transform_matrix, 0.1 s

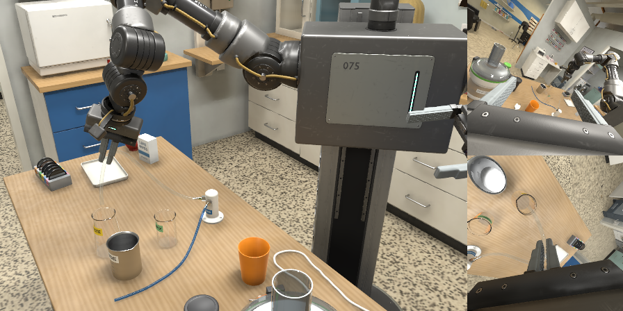R 303 -595 225, -14 -40 -91, 22 -90 36, 7. L 420 49 365, 26 -96 -7, -88 -27 39, 110. Camera 1096 -142 665, -87 -17 -45, -19 98 -1
right matrix: 0.965 0.222 -0.141 0.303 0.150 -0.904 -0.400 -0.595 -0.216 0.365 -0.906 0.225; gripper: 0.007
left matrix: 0.392 -0.881 0.264 0.420 0.040 -0.270 -0.962 0.049 0.919 0.388 -0.070 0.365; gripper: 0.110

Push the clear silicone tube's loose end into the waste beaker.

right matrix: 0.961 0.228 -0.156 0.305 0.149 -0.903 -0.403 -0.594 -0.233 0.364 -0.902 0.222; gripper: 0.000
left matrix: 0.393 -0.881 0.263 0.420 0.041 -0.269 -0.962 0.049 0.919 0.388 -0.070 0.364
